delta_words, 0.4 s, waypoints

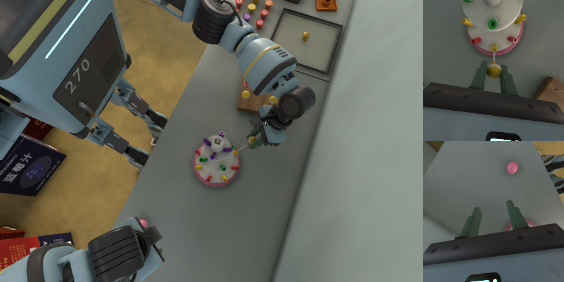R -154 600 -60, 0 100 -1, -62 0 78, 50. L 126 691 229, -40 89 -20, -15 15 98, 25. Base. Camera 1609, -1 95 32, 100 1 0

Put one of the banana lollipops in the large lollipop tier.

R right 0 L left 12 down 18 near 5 tipaway 0 close 6 B500500500
